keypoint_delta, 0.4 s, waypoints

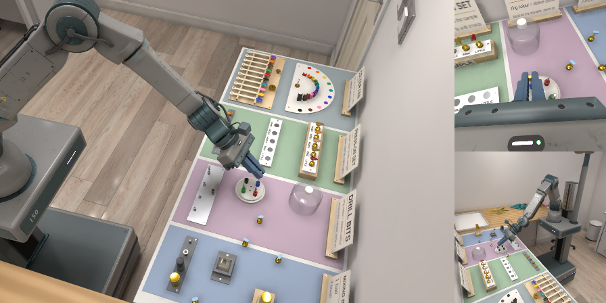R 131 802 560, 69 64 -33, -43 0 -90, 5. Base. Camera 877, 4 79 62, 100 -6 0

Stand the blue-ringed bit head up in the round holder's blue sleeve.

R500504499497501496501501505 B500500500
